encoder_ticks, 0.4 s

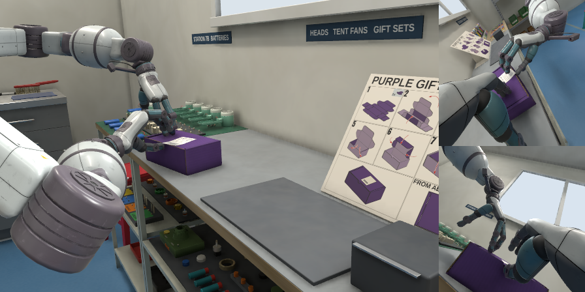R joints 74 46 -83 127 127 60 -82, 660 8 98, 82 32 -47, 44 17 88, 35, tips 21 30 153, 30 86 155, 6 86 154. L joints 121 53 -98 107 100 -55 -31, 695 151 103, 4 13 -99, -19 97 12, 119, tips 21 14 152, 30 -129 154, 6 -130 154. Torso joints 393. Base. Camera 283 -1086 368, 44 86 -26, 88 -47 -6
2894,2572,1108,3498,3497,2725,1110,35,21,30,153,30,86,155,6,86,154,3426,2650,937,3261,3189,1424,1693,119,21,14,152,30,-129,154,6,-130,154,393,0,0,2048

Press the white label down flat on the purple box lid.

2906,2573,1117,3501,3520,2721,1100,24,21,30,153,30,86,155,6,86,154,3427,2645,933,3259,3184,1418,1699,119,21,13,152,30,-130,153,6,-131,155,392,0,0,2048
